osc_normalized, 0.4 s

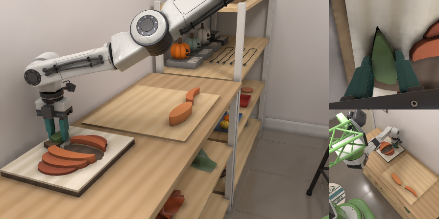R 871 285 43, 0 0 -100, -96 -27 0, 35. Base. Camera 106 981 540, 44 -81 -39, -88 -47 -2

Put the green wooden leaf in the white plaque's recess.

[0.001, 0.002, 0.003, 0.000, 0.002, 0.002, -0.06, 0.000, 0.000, 0.000]
